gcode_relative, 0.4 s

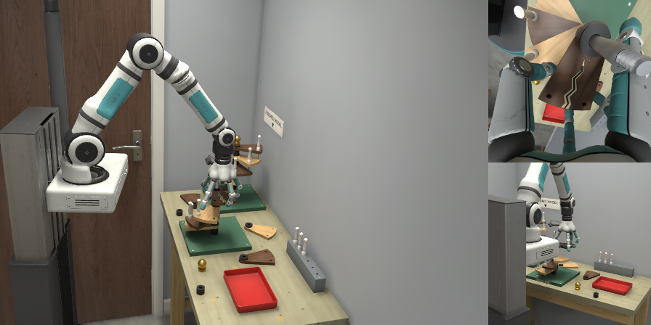R 513 151 196, 1 0 -100, 92 -39 1, 76, tips 0 -45 146, 100 -33 140, 28 39 146, -28 36 146, -100 -32 140. Base. Camera 409 -1472 1017, 10 92 -38, 99 -8 7

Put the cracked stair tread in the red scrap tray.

G91 G1 X0.2 Y0.2 Z55.5 A0.0 B0.0 C0.0 S61.7
M100 (ring) 0.7 1.4 -0.1
